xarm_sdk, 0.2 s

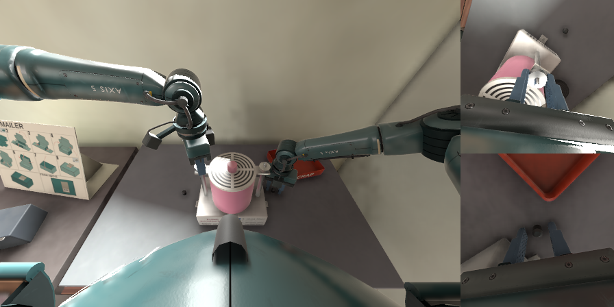R 436 -175 17, -1 0 -100, -35 -94 1, 36. L 380 83 229, 0 0 -100, 93 36 0, 28. Base. Head 0 46. Camera 110 0 557, 70 0 -72, 0 -100 0
right.set_servo_cartesian([436.4, -174.9, 16.6, 179.6, 0.3, -20.5])
right.set_gripper_position(282)
left.set_servo_cartesian([379.7, 83.2, 229.4, -180.0, -0.1, 111.3])
left.set_gripper_position(216)
base.move(0.0, 0.0, 0.0)
head.move(0.0, 45.9)

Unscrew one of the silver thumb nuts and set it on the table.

right.set_servo_cartesian([436.4, -174.9, 20.5, 179.6, 0.4, -20.5])
left.set_servo_cartesian([380.2, 83.3, 229.4, -180.0, -0.1, 115.8])
left.set_gripper_position(0)
base.move(-0.2, 0.0, 0.0)
